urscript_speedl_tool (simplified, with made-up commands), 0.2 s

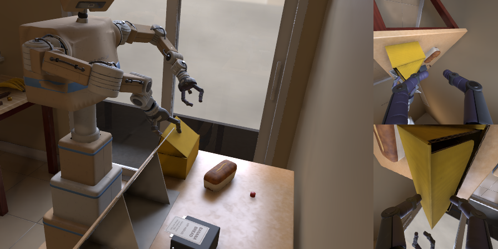R -14 628 1248, 50 79 35, -86 45 23, 58, tips 0 -37 146, 0 37 147. L 90 574 1487, 39 45 -81, 88 -43 19, 30, tips 0 24 146, 0 -23 147. Base. Camera 1628, 4 42 90, 100 -8 0

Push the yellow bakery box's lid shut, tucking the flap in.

right: speedl(in_tool([0.007, 0.101, 0.012, -0.23, 0.01, 0.12]), a=5)
right: rq_move(144)
right: set_thumb([0.000, 0.000, 0.000])
right: set_index([0.000, -0.006, -0.002])
left: speedl(in_tool([0.000, 0.000, 0.000, 0.00, 0.00, 0.00]), a=5)
left: rq_move(195)
left: set_thumb([0.000, 0.000, 0.000])
left: set_index([0.000, 0.000, 0.000])
set_base([0.000, 0.000, 0.00])
